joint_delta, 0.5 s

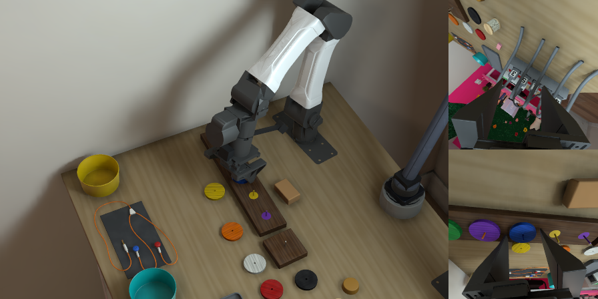R joints 10 -12 135 43 90 -1, 278 -263 34, 25 5 -97, -19 98 0, 62. L joints -32 -19 122 56 49 -24, 302 336 143, 58 -41 -71, 14 90 -41, 75. Camera 939 675 1433, -36 -55 -75, -84 55 0

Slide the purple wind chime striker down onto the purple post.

R499491477533500506500
